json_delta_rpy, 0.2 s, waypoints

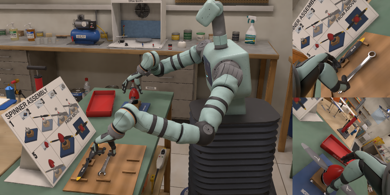R 502 -65 104, 0 0 -100, 98 -18 0, 80, tips 13 -7 104, 18 86 105, 3 86 105. L 585 480 48, 0 0 -100, -99 12 0, 14, tips 14 -21 90, 14 -59 91, 6 -36 62. Base. Camera 416 1499 683, 1 -93 -36, -100 -1 -1

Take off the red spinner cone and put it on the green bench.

{"right": {"position": {"x": -0.4, "y": 0.3, "z": -22.2}, "rotation": {"roll": -0.2, "pitch": 0.0, "yaw": 0.0}, "thumb": {"thumb_x": 0.0, "thumb_y": -0.5, "thumb_z": 0.0}, "index": {"index_x": -0.1, "index_y": 0.2, "index_z": 0.1}}, "left": {"position": {"x": -0.4, "y": -0.5, "z": -0.3}, "rotation": {"roll": 0.2, "pitch": 0.0, "yaw": 0.4}, "thumb": {"thumb_x": 0.0, "thumb_y": 0.1, "thumb_z": 0.0}, "index": {"index_x": -0.1, "index_y": 0.4, "index_z": 0.2}, "middle": {"middle_x": 0.0, "middle_y": 0.0, "middle_z": 1.0}}, "base": {"forward": 0.1, "left": 0.0, "turn_left": 0.0}}
